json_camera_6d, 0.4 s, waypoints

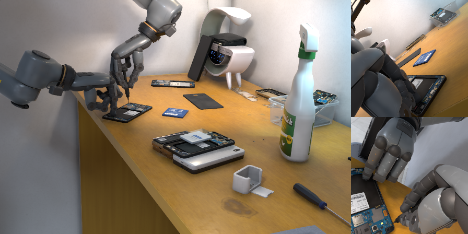R -131 -91 1218, -4 95 32, -97 4 -22, 0, tips 17 38 123, 24 53 124, 6 56 124, -14 43 56. L -156 -17 1146, 39 77 50, -79 56 -24, 0, tips 23 -44 81, 23 -40 120, 6 -44 75, -13 -40 67. Base. Camera 377, 4 -95 -32
{"right": {"position": [-0.131, -0.091, 1.218], "rotation": [0.219, 0.324, -0.920, -0.975, 0.036, -0.220], "gripper": 0.000, "thumb": [0.017, 0.038, 0.123], "index": [0.024, 0.053, 0.124], "middle": [0.006, 0.056, 0.124], "ring": [-0.014, 0.043, 0.056]}, "left": {"position": [-0.156, -0.017, 1.146], "rotation": [0.467, 0.299, -0.832, -0.792, 0.561, -0.242], "gripper": 0.000, "thumb": [0.023, -0.044, 0.081], "index": [0.023, -0.040, 0.120], "middle": [0.006, -0.044, 0.075], "ring": [-0.013, -0.040, 0.067]}, "base": [0.000, 0.000, 0.000]}

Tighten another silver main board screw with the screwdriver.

{"right": {"position": [-0.130, -0.089, 1.222], "rotation": [-0.404, 0.288, -0.869, -0.914, -0.162, 0.371], "gripper": 0.000, "thumb": [0.018, 0.060, 0.114], "index": [0.024, 0.047, 0.122], "middle": [0.006, 0.039, 0.114], "ring": [-0.014, 0.043, 0.056]}, "left": {"position": [-0.157, -0.011, 1.150], "rotation": [0.468, 0.306, -0.829, -0.795, 0.555, -0.244], "gripper": 0.000, "thumb": [0.023, -0.044, 0.080], "index": [0.023, -0.036, 0.119], "middle": [0.006, -0.044, 0.076], "ring": [-0.013, -0.040, 0.067]}, "base": [0.000, 0.000, 0.000]}
